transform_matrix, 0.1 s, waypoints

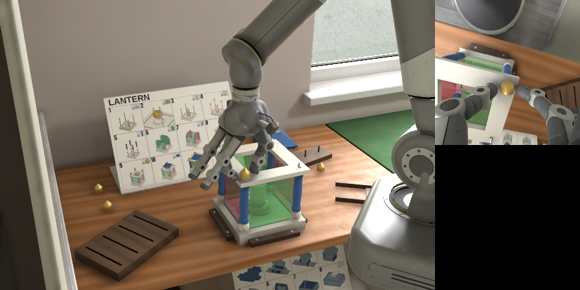R 459 -63 203, 0 0 -100, 50 87 0, 32, tips 0 -29 176, 30 125 157, 0 27 178, -30 120 162. Base. Camera 22 922 793, 41 -80 -44, -89 -45 -1
matrix: -0.867 0.499 -0.001 0.459 0.499 0.867 -0.002 -0.063 0.000 -0.002 -1.000 0.203; gripper: 0.032; thumb: 0.000 -0.029 0.176; index: 0.030 0.125 0.157; middle: 0.000 0.027 0.178; ring: -0.030 0.120 0.162
base: 0.000 0.000 0.000

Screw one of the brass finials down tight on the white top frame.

matrix: -0.861 0.508 -0.001 0.459 0.508 0.861 -0.001 -0.064 0.000 -0.002 -1.000 0.203; gripper: 0.031; thumb: 0.000 -0.027 0.176; middle: 0.000 0.025 0.178; ring: -0.030 0.123 0.159
